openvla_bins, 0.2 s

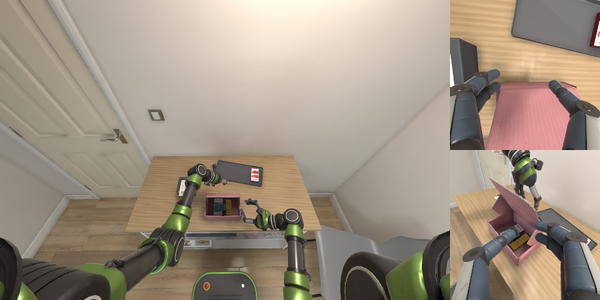R 103 292 819, -64 -25 73, 64 -69 33, 32, tips 0 -25 145, 12 24 146, -12 24 147. L -53 207 996, 7 41 91, 99 4 -9, 80, tips 0 49 146, 12 -49 147, -12 -49 147. Base. Camera 1032, 0 -67 -74

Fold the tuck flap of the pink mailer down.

125 123 122 144 126 106 65 128 128 128 128 128 128 128 128 128 153 134 141 114 121 134 162 128 128 128 128 128 128 128 128 128 128 128 128
